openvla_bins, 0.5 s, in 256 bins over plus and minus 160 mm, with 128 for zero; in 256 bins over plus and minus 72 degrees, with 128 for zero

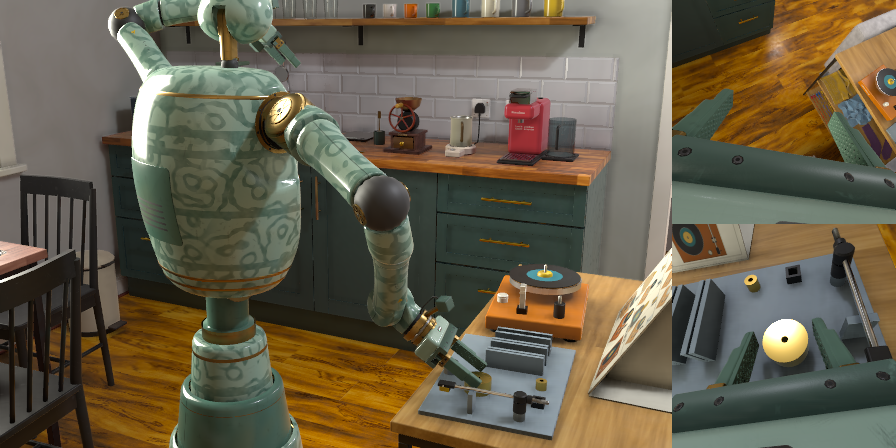R 269 285 1451, 78 62 -9, -32 27 -91, 63. L -134 -452 2100, 63 62 47, 41 25 -88, 110. Base. Camera 724, -1 -96 -28

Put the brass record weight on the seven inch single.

132 141 130 128 129 128 145 128 128 128 128 128 128 255 128 128 128
